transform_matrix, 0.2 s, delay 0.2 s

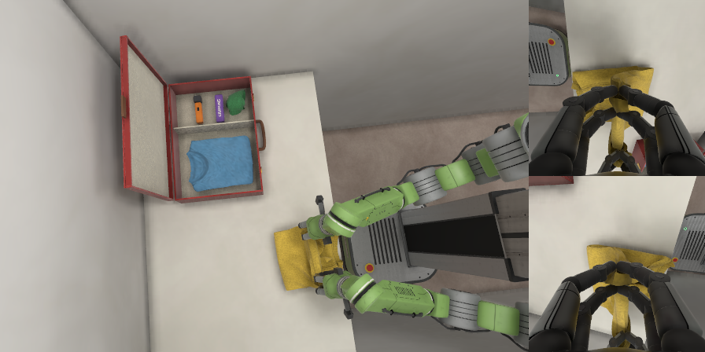R 512 -83 139, 22 6 -97, -97 -5 -22, 0, tips 19 -8 145, 18 7 145, -18 5 144, -18 -5 144. L 487 75 140, 21 -5 -98, 97 9 21, 0, tips 18 10 145, 18 -6 144, -18 -6 144, -18 7 144. Base. Camera 659 -62 1257, -2 -19 -98, -99 11 -1
right matrix: 0.062 -0.975 0.215 0.512 -0.997 -0.051 0.057 -0.083 -0.044 -0.218 -0.975 0.139; gripper: 0.000; thumb: 0.019 -0.008 0.145; index: 0.018 0.007 0.145; middle: -0.018 0.005 0.144; ring: -0.018 -0.005 0.144
left matrix: -0.078 0.974 0.213 0.487 0.995 0.090 -0.047 0.075 -0.065 0.209 -0.976 0.140; gripper: 0.000; thumb: 0.018 0.010 0.145; index: 0.018 -0.006 0.144; middle: -0.018 -0.006 0.144; ring: -0.018 0.007 0.144
base: 0.000 0.000 0.000

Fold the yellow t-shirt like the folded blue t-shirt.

right matrix: 0.062 -0.976 0.208 0.518 -0.997 -0.051 0.057 -0.083 -0.045 -0.211 -0.976 0.135; thumb: 0.019 0.011 0.134; index: 0.018 -0.021 0.128; middle: -0.018 -0.021 0.128; ring: -0.018 0.021 0.128
left matrix: -0.078 0.975 0.207 0.494 0.995 0.090 -0.047 0.075 -0.064 0.202 -0.977 0.136; thumb: 0.018 -0.009 0.135; index: 0.018 0.019 0.129; middle: -0.018 0.020 0.129; ring: -0.018 -0.019 0.129
base: 0.000 0.001 0.001
